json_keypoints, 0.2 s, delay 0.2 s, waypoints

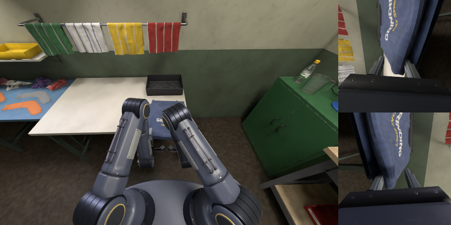R 482 -91 868, 96 2 -28, 28 0 96, 52. L 480 125 870, 96 2 -27, -27 0 -96, 52. Base. Head 0 49. Camera 45 0 1579, 66 0 -75, 0 -100 0
{"right": {"points": [366.7, -93.6, 901.8, 471.6, -91.4, 833.5, 491.9, -91.1, 902.4]}, "left": {"points": [364.5, 122.2, 902.4, 470.1, 124.7, 835.0, 489.8, 124.8, 904.7]}, "base": [0.0, 0.0, 0.000], "head": [-0.001, 0.852]}

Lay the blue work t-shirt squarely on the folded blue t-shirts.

{"right": {"points": [369.4, -94.4, 899.7, 473.4, -92.3, 829.9, 494.7, -92.0, 899.0]}, "left": {"points": [366.7, 123.2, 900.1, 472.3, 124.7, 832.6, 492.0, 125.4, 902.2]}, "base": [0.7, 0.1, 0.000], "head": [0.001, 0.851]}
